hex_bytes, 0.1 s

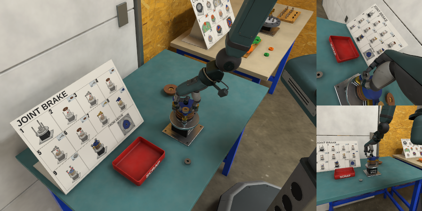R 97 616 638, 0 100 0, -99 0 14, 15, tips 15 26 124, 16 67 125, 7 44 74. Base. Camera 790, 0 69 73, 100 0 0

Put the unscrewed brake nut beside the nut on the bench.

7FE8087FE7E3800801D89800800800800800800800800800800800800
